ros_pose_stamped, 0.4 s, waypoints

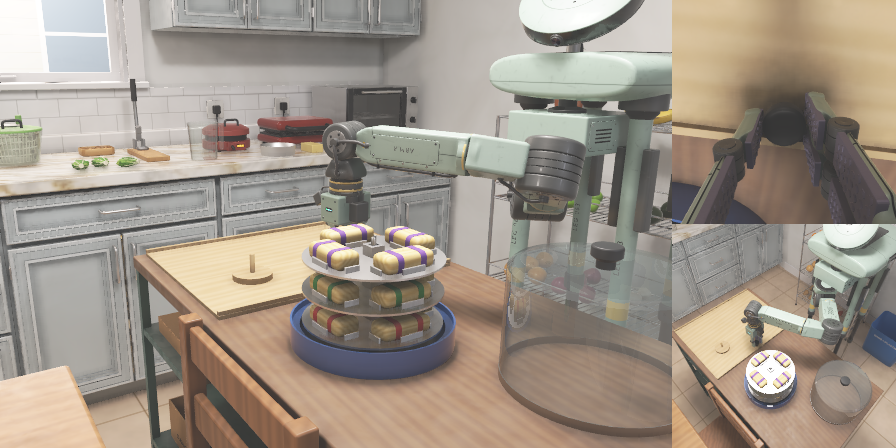R 667 -92 37, 0 0 -100, -99 -14 0, 31. Base. Camera 1287 826 417, -53 -81 -26, -84 55 0
pose: {position: {x: 0.6667, y: -0.0918, z: 0.0371}, orientation: {x: -0.755, y: 0.656, z: -0.001, w: 0.000}}
gripper: {position: 0.0309}
base: {forward: 0.0000, left: 0.0000, turn_left: 0.000}

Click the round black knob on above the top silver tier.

pose: {position: {x: 0.6667, y: -0.0917, z: 0.0370}, orientation: {x: -0.755, y: 0.656, z: -0.001, w: 0.000}}
gripper: {position: 0.0205}
base: {forward: 0.0001, left: -0.0002, turn_left: 0.000}
